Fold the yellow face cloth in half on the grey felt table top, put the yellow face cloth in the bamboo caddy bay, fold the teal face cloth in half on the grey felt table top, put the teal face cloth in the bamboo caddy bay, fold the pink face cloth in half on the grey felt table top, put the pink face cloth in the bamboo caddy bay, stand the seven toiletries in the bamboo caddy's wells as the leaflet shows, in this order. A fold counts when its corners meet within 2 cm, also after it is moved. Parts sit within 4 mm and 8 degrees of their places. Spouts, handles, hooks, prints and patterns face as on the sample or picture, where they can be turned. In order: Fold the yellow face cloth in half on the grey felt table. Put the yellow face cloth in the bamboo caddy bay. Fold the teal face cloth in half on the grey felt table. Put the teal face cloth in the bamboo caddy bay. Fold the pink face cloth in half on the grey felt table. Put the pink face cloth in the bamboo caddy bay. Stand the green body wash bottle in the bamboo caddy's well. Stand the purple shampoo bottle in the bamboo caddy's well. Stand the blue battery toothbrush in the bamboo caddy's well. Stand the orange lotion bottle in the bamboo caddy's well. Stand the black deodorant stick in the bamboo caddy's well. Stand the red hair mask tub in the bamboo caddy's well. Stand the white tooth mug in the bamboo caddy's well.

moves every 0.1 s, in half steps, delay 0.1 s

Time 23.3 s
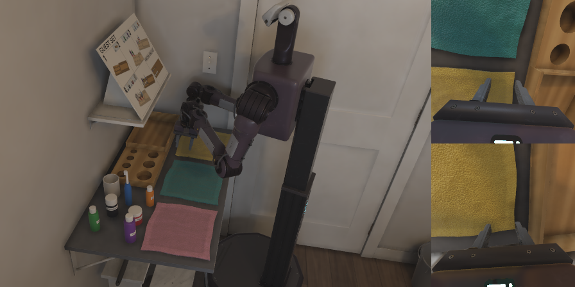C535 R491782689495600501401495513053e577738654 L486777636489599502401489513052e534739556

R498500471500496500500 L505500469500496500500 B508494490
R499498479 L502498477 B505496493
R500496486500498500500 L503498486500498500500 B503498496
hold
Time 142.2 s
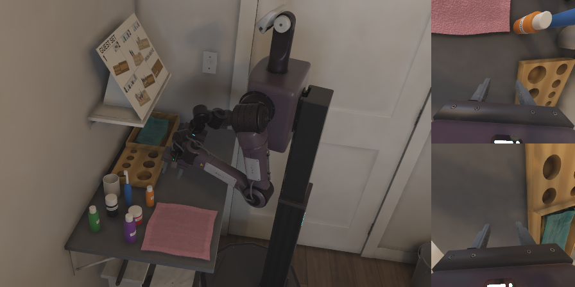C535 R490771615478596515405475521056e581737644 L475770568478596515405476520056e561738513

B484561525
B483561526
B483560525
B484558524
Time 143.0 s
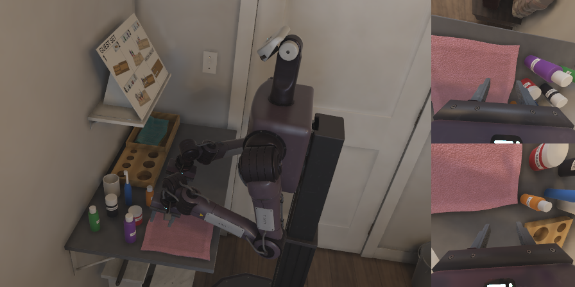C535 R482770550476596513403475507056e568737593 L473770501477596513403476506056e566738460

B494526511
B496516506
B499506503
hold
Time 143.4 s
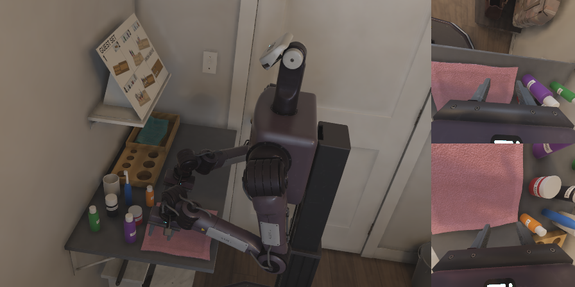C535 R481770540476596512403475505056e566737584 L474770490476596512403476504056e567738451

hold
hold
hold
hold
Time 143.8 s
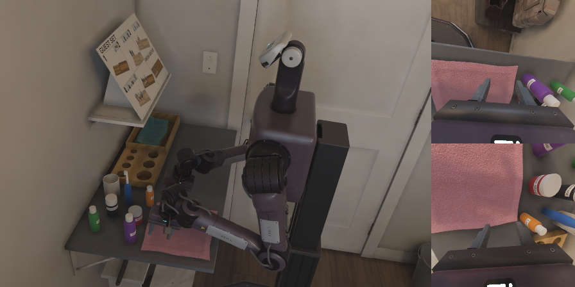C535 R481770541476596512403475505056e566737585 L474770492476596512403476504056e567738452

hold
hold
hold
R498502501499498498500 L498502501499500498500
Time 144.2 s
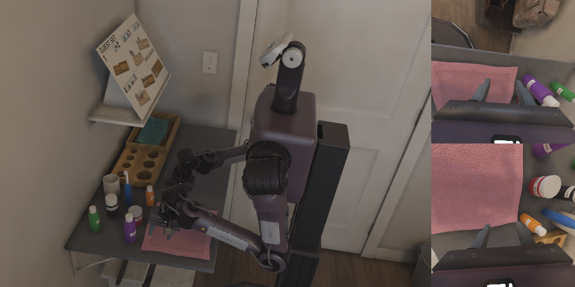C535 R481770541476596512403475505056e566737585 L474770491476596512403476504056e567738451

R493506498501498496500 L496506499501498496500
R489512497502498493500 L491512499502496493500
R485516499501496491500 L487518498501496491500
R483522499501494489500 L485522499501496489500
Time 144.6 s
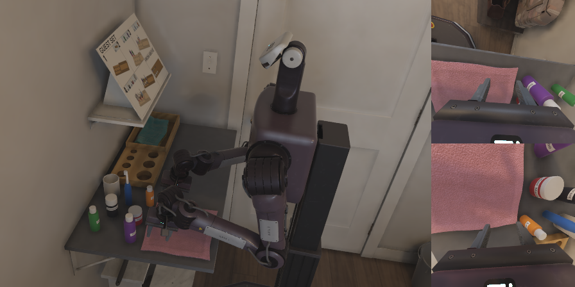C535 R478773540481597512402480502056e564738580 L472773491481597512402481502056e564739456

R480524498501494489500 L485524499501496489500
R481526500502496487500 L485526499501496489500
R484526501502498487500 L487526500500496487500
R485528501500498487500 L487526500500496487500
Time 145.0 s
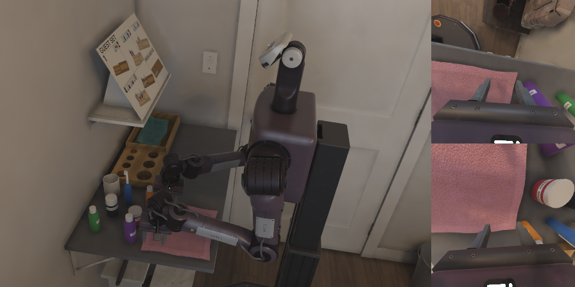C535 R474779540490599512400490499056e559738573 L468779491490599512401490499056e559739462

R489528499501498489500 L488528502501498489500
R492524501499498492500 L492526501501500489500
R494520502499500492500 L494520500499500492500
R496516501500500494500 L496514499500500494500
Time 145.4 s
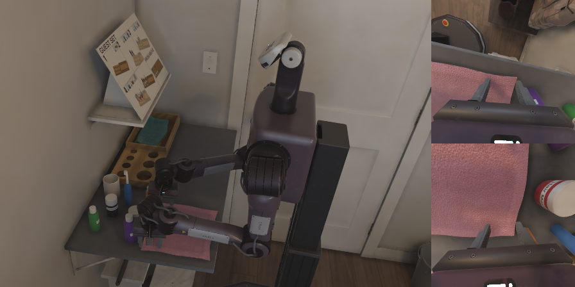C535 R471785541498599512400498498056e555738569 L465785491498599512400498498056e553739465

R498510501 L500510500
L501504502
R503500501500500500500
L502498499
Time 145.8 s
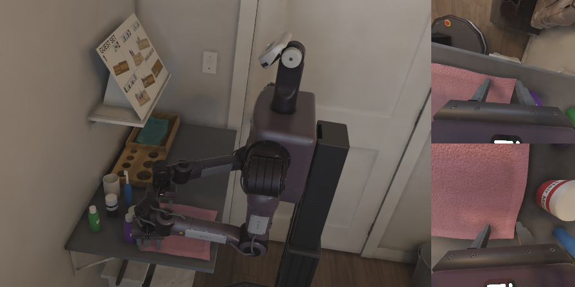C535 R471787541500599512400500498056e555738568 L465787491499599512400500498056e552739465

hold
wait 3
R499498498
hold
hold
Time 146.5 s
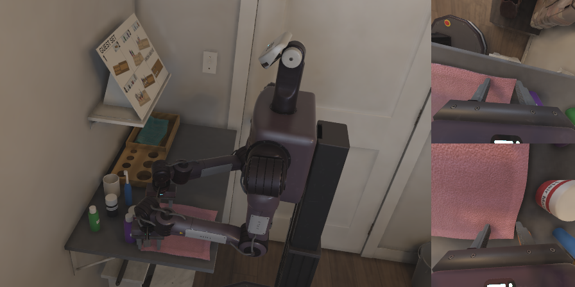C535 R470787540500599512400500498056e554738568 L465786491499599512400500498056e552739465

hold
R503500501 L502500499
R503502501 L503502501
R503504501 L503506501
L503506501
R502502499 L500506500
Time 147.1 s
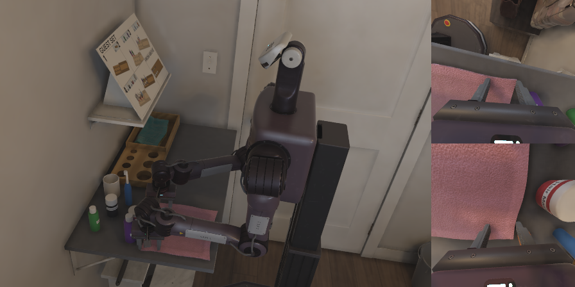C535 R471787541500599512400500498056e555738568 L465788491499599512400500498056e552739465

R503504501 L500506500
R503506501 L503506501
R501506502
R500506500
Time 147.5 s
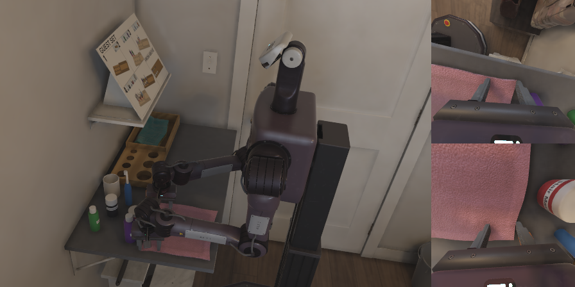C535 R471788541499599512400500498056e555738567 L465788491499599512400500498056e552739464

hold
R501504502500500500497
R501504502500500500490
R501504502500500500490
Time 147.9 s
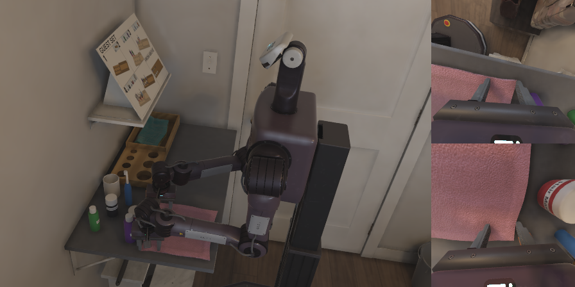C535 R471788541500599512400500498055e554738567 L465788491499599512400500498056e552739464

R501504502500500500504
R501504502501500502509
hold
hold
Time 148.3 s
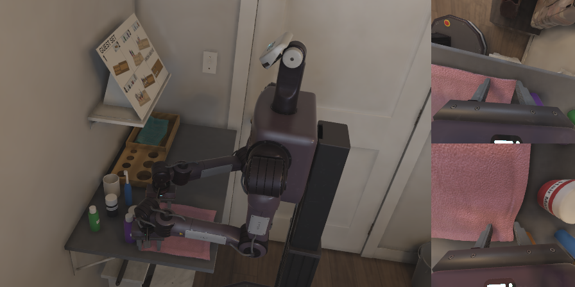C535 R471788541499599512400500498054e555738567 L465788491500599512400500498056e552739465

R503504501
hold
hold
R503504501500500500496 L503506501500500500495
hold
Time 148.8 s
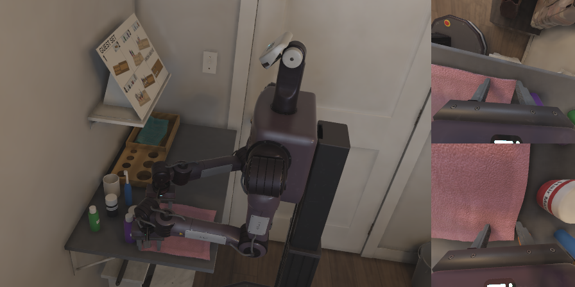C535 R471788541500599512400500498052e555738567 L465788491500599512400500498056e552739465

R503506501500500500497 L502504499
hold
L500506500
hold
R503504501502502499497 L500506500501500502495
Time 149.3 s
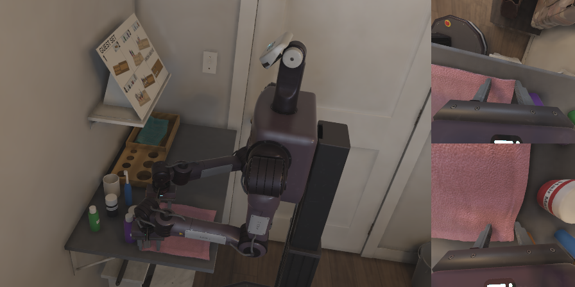C535 R471788541500599512400500498049e555738567 L465788491500599512400500498051e552739465

hold
R501506502500500500497 L500506500500500500497
hold
R501506502501500502497 L500504500501498502496
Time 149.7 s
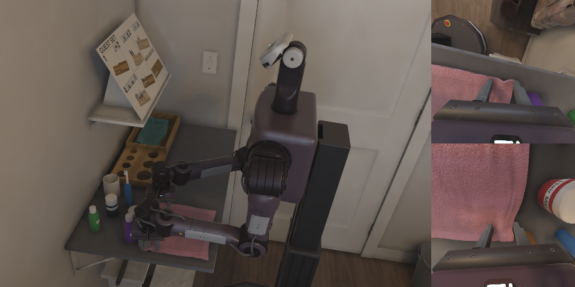C535 R471788541500599512400501498044e554738567 L465788491500599512400500498045e552739465

hold
R501504502500500500497 L503506501500500500500
hold
R501506502501500502496 L502506499500500500494
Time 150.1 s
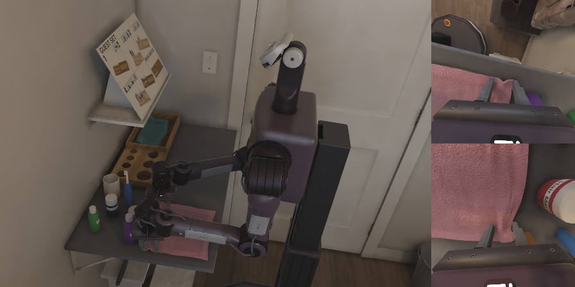C535 R471788541500599512400500498039e554738567 L465788491500599512400500498041e552739465

hold
R503504501
R503504501502500499497
R501506502502500499494 L500506500501500502494
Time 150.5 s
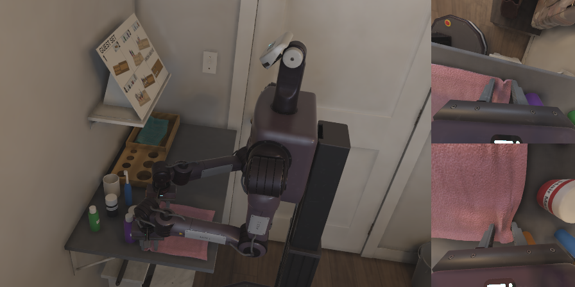C535 R471788541500599512400500498033e554738567 L465788491500599512400500498035e552739465

hold
hold
hold
R501504502500500500495 L500506500500500500495
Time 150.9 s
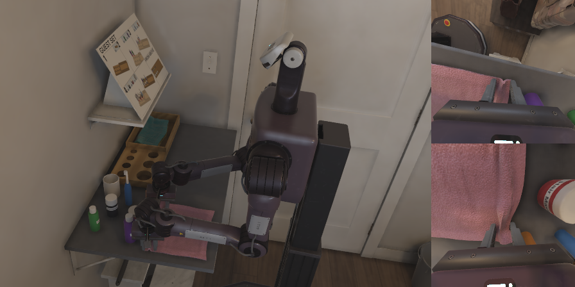C535 R471788541500599512400500498030e554738567 L465788492500599512400500498030e552739465

hold
R501506502500500500497 L502506499500500500497
hold
R503504501501500502496 L500506500501500502496
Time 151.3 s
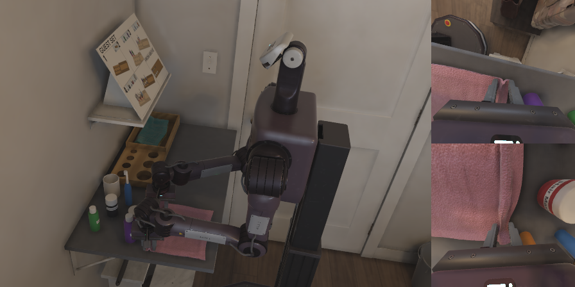C535 R471788541500599512400501498023e554738567 L465788492500599512400500498023e552739465

hold
hold
R501506502
R501506502502500499494 L502506499500500500494
